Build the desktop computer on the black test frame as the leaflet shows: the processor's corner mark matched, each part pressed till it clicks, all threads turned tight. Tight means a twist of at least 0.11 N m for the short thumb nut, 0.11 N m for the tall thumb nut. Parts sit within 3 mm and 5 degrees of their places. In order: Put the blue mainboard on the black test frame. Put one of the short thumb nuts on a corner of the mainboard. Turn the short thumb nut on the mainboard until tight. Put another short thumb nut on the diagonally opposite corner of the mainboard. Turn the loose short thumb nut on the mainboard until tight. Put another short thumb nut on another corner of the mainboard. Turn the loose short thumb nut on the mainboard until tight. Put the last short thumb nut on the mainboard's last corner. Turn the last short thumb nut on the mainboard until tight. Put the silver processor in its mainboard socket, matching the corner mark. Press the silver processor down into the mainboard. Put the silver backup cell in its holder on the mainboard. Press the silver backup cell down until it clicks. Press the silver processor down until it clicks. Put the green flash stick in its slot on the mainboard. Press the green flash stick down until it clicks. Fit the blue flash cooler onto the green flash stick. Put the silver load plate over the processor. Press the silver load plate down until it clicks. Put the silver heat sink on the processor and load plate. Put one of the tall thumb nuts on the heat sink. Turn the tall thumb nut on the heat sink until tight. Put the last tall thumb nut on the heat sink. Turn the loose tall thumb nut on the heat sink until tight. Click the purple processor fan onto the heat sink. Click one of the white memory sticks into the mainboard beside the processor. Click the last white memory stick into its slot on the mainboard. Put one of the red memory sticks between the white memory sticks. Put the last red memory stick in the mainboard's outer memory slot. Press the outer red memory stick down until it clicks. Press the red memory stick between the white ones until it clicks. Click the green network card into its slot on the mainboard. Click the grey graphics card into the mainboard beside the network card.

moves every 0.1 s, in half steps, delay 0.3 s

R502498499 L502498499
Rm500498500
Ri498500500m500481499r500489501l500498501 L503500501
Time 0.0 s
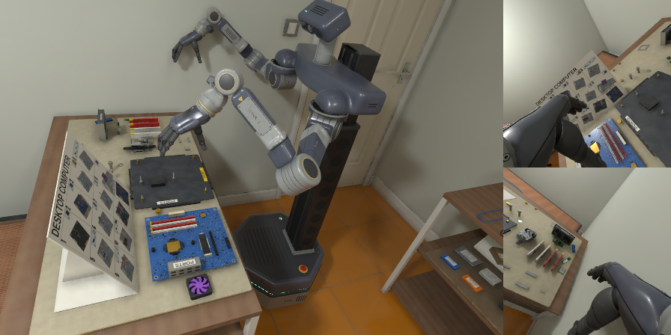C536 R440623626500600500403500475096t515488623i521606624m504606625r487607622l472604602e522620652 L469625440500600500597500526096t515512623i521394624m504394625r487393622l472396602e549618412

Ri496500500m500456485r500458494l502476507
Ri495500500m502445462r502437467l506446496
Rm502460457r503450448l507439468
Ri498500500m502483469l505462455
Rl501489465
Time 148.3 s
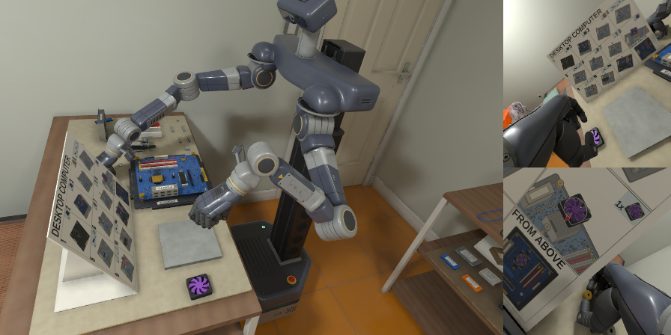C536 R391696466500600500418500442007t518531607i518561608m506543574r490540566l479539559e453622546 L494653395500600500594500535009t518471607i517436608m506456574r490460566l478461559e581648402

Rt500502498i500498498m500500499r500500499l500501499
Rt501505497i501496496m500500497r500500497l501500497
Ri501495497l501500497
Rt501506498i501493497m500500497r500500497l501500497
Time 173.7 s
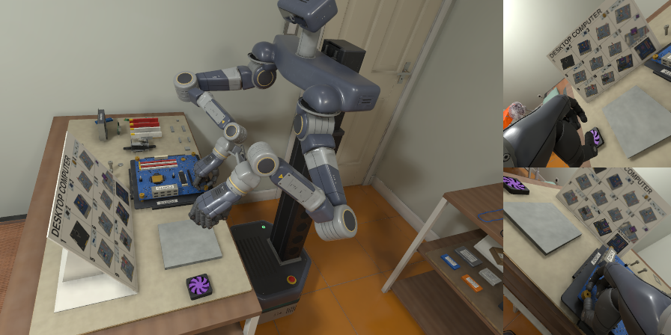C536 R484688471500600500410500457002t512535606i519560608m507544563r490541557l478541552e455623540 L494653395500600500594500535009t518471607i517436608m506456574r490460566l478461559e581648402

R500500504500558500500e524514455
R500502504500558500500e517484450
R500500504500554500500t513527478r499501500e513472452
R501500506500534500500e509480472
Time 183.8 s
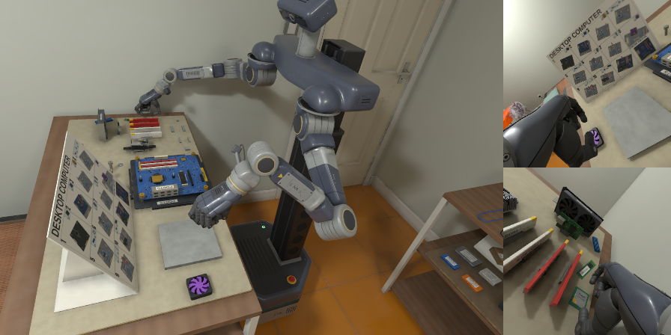C536 R397692602500600500404500471029t515516607i516578608m506543575r490540566l479539559e497625624 L494653395500600500594500535009t518471607i517436608m506456574r490460566l478461559e581648402

R502514499
R502506499
Rt501500500
hold
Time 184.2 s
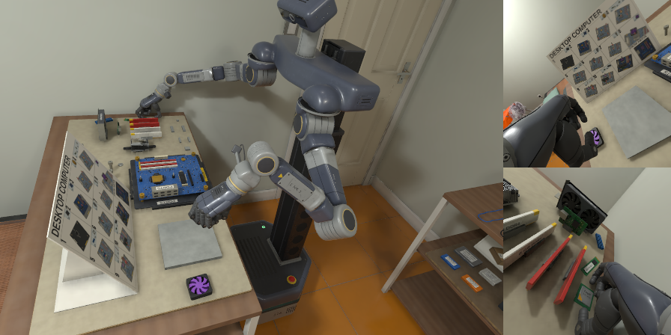C536 R397697603500600500404500471029t515516607i516578608m506543575r490540566l479539559e497628623 L494653395500600500594500535009t518471607i517436608m506456574r490460566l478461559e581648402

Rt501499500
hold
Rt501499500
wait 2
Rt501505499i500495500
hold
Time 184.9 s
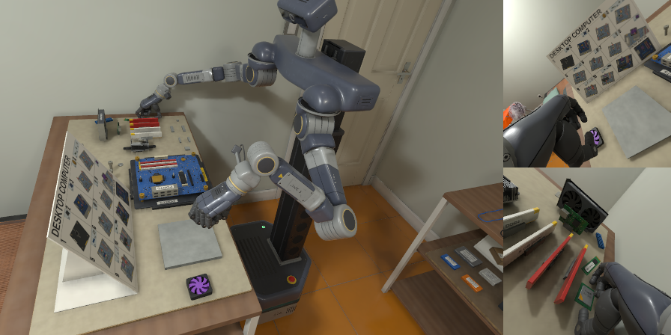C536 R397697603500600500404500471029t515516607i516578608m506543575r490540566l479539559e497628623 L494653395500600500594500535009t518471607i517436608m506456574r490460566l478461559e581648402

Ri501495500
Rt501503500i501495500
Ri501495500
Rt500502500i500495500
Rt500502500i500495500
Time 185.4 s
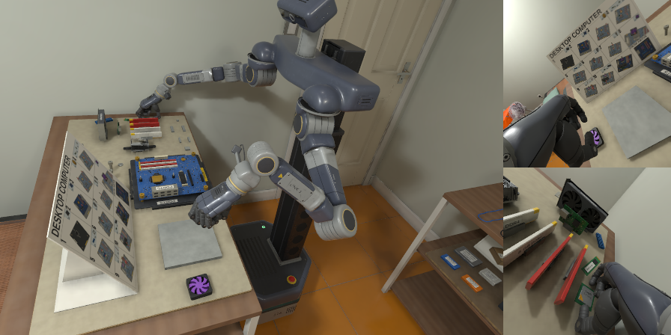C536 R397697602500600500404500471022t516521606i517573607m506543575r490540566l479539559e497628623 L494653395500600500594500535009t518471607i517436608m506456574r490460566l478461559e581648402

Rt500499500i500498500
Rt500502499i501496499m500500498r500500498l500500499
Rm500500497r500500497l500500497
R503494501t500504499i501495499m500500497
R503482501m500500497r500500497l501500497
R502460499m500500497r500500497e498476508
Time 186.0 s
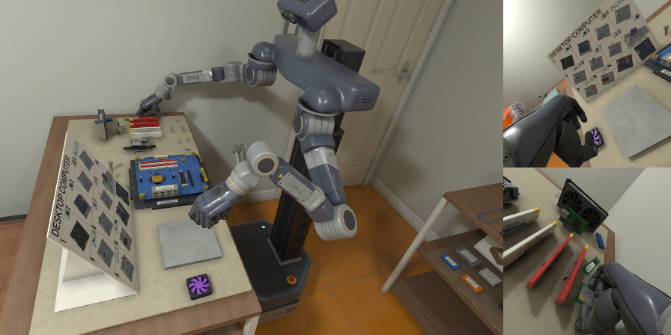C536 R397697602500600500404500471020t517522606i517570607m506543573r490540565l479539558e497628623 L494653395500600500594500535009t518471607i517436608m506456574r490460566l478461559e581648402

R504434495m500500497l501501498e499456514
R510424478m500500497r500500497l500501498
R518426449500498500500
R528446422m500500497r500501498l500501498
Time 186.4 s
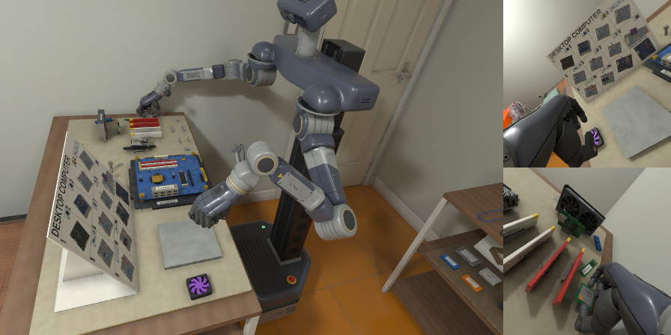C536 R398689602500600500404500471020t517522607i517570608m506543569r490540561l479540555e497623625 L494653396500600500594500535009t518471607i517436608m506456574r490460566l478461559e581648402

R535472402e492470502
R537490391497498499500e487478498
R540494387m500501499r500501499e480486494
R541496389e471498487
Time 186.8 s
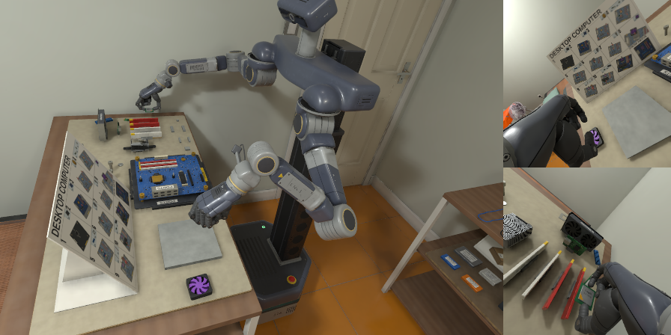C536 R403678586500600500405500470020t517522607i517570608m507543566r490540559l479541552e498614627 L494653395500600500594500535009t518471607i517436608m506456574r490460566l478461559e581648402

R541496389497500499500e465510481
R540498387497498499500e458510476
R540498387497498499500e451516469
R539496390e447522462
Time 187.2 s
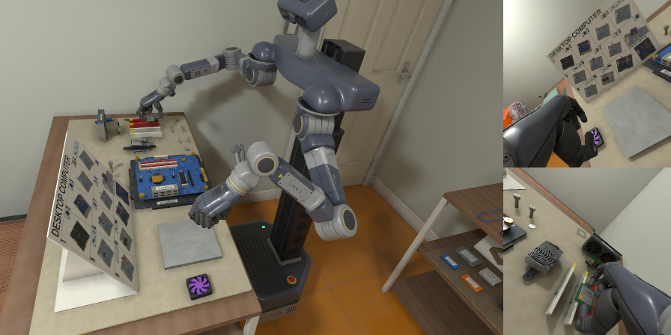C536 R411677561500600499405500469020t517522607i517570608m506544565r490541558l479541552e492614624 L494653395500600500594500535009t518471607i517436608m506456574r490460566l478461559e581648402

R539496390497500499500e442520453
R540496387497498499500e438522444
R540496387e436520436
R539496390498498501500e437520426
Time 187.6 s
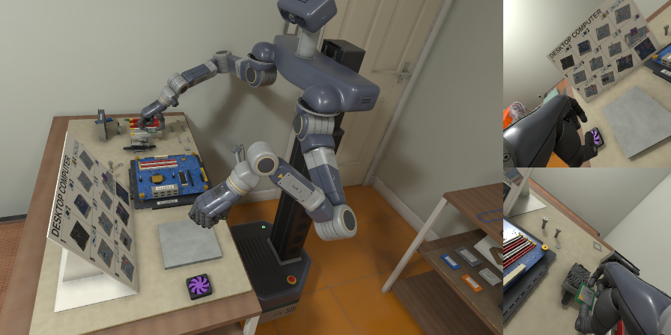C536 R419677537500600497405500468020t517522607i517570608m506544565r490541558l479541552e481617616 L494653395500600500594500535009t518471607i517436608m506456574r490460566l478461559e581648402

R539498390e439520418
R539498390e442516411
R539496390497498499500e449514400
R540500392e457512397
